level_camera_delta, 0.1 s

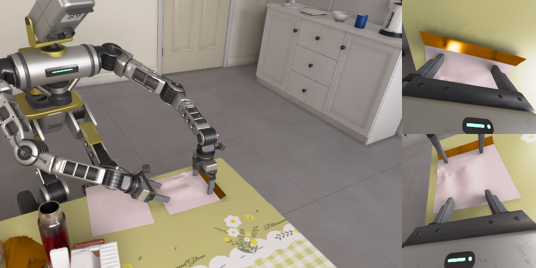R -78 830 950, 74 55 39, 46 0 -89, 72. L 73 833 1029, 0 100 0, 48 0 -88, 110. Camera 846, 4 51 86, 100 -8 0

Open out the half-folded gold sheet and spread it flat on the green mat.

R498509500499500502500 L509502505500500500500
